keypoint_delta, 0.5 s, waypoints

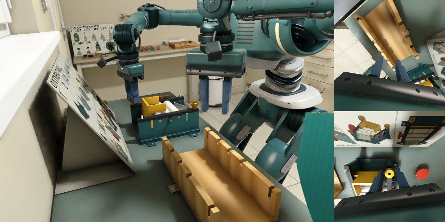R -132 278 795, 0 100 0, -53 0 85, 34. L 93 204 500, 0 100 0, -90 0 44, 33. Base. Camera 384, -2 38 92, 100 6 0

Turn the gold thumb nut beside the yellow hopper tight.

R500500500483501527517501473 L500500500 B500500500
